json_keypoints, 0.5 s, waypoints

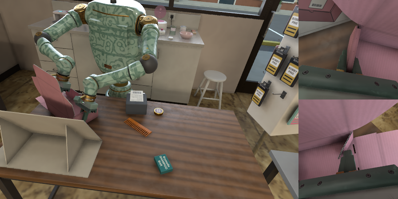R 527 -80 59, 41 -11 -90, -23 -97 1, 0. L 569 129 27, 43 -8 -90, -21 -98 -1, 9. Base. Camera 1089 694 686, -76 -30 -57, -42 90 8
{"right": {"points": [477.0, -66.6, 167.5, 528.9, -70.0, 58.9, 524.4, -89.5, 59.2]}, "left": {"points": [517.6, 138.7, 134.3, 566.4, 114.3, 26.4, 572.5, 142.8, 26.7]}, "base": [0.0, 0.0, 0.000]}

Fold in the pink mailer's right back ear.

{"right": {"points": [517.6, -46.0, 166.7, 569.8, -48.9, 58.2, 565.2, -68.6, 58.4]}, "left": {"points": [515.8, 138.4, 125.5, 569.7, 119.1, 19.5, 573.8, 138.7, 20.0]}}
